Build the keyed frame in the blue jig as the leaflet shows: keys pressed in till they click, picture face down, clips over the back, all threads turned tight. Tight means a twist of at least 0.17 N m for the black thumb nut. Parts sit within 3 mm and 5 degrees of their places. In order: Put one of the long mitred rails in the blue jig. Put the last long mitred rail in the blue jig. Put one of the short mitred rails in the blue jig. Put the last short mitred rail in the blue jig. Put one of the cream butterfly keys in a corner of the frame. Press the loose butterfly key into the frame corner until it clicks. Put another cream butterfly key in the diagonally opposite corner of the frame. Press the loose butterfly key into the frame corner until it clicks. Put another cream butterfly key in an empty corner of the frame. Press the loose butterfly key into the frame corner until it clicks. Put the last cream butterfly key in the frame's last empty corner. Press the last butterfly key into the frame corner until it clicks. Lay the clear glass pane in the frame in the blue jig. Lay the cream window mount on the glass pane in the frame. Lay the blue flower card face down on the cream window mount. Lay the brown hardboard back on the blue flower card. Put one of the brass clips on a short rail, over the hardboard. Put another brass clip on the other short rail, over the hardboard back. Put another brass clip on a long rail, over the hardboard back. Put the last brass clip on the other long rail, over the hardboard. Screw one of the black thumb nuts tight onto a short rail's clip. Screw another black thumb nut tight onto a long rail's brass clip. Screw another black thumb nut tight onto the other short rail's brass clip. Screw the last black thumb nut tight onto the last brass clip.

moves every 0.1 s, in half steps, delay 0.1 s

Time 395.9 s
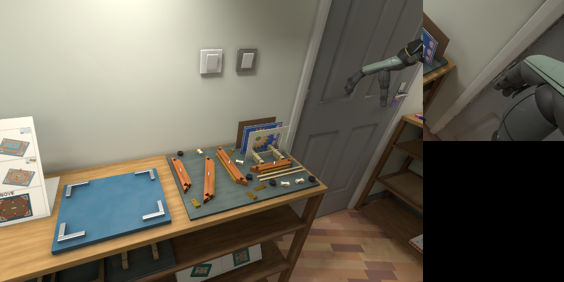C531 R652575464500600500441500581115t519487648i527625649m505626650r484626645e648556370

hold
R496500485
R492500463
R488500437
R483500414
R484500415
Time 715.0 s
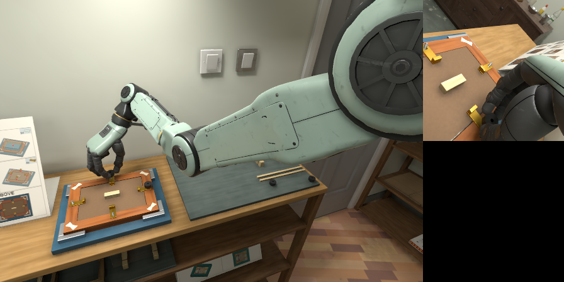C531 R423629403497600500427498432014t520537648i530569649m508572650r487551567e498576361

R500512500500504500500
R498510499500528500500
R498504499502550501500
R501500498502542501500
R500500500500520500500
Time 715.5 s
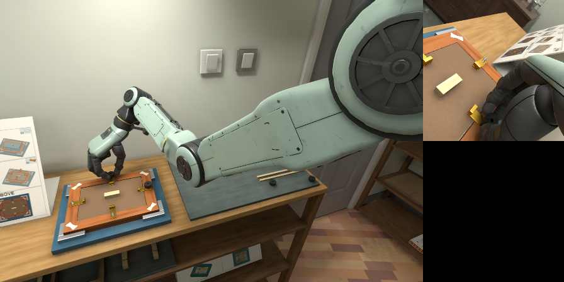C531 R423630403497600501415498448015t520537648i530569649m508572650r487551567e501582356

hold
hold
R497500501t501515496i499495499m500491496
R496498500499500497500t500507498i500498499m500496498
R493498500t500499500i500500499m499500500
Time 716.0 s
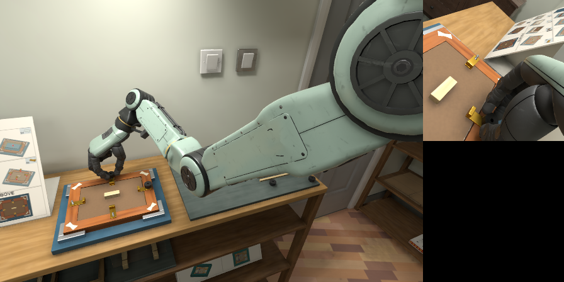C531 R423630403498600501411498455015t520537648i530569650m508572650r487551567e503584354

R489498498498500496500i500501500m500501500
R492496483
R491498464t500501499i500502500m500502500
R479500461i500502500m500503500
R465500474t501502499i500507500m500507500r500499502
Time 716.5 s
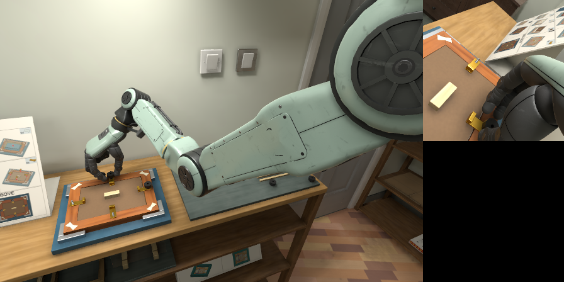C531 R421630398500600500410500456025t519529649i530571649m508574650r487551567e501585352

R457500497i500508500r500498506
R461500518i500507500r500499506
R476500535t495502499r500499507
R498498546t493499500r500499506
R522500541t493496501r500499505
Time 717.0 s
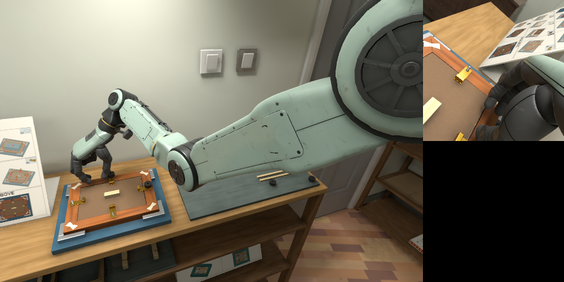C531 R413630399500600499410500455026t524535648i530580649m508580650r487550574e496579355

R537500527t496493501
R543502503t499492501
R539502482t501494501
R521500466t502496501
R500500458t503500501
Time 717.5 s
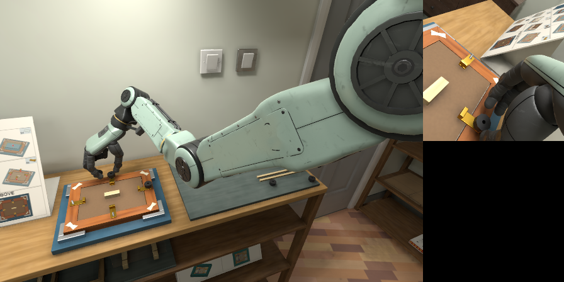C531 R421630403500600500411500455032t516529648i530580649m508580650r487549579e500582356

R480502464t503502500
R466502479t503504500
R461498499t501505499
R462498519t499507499
R476500535t496506499
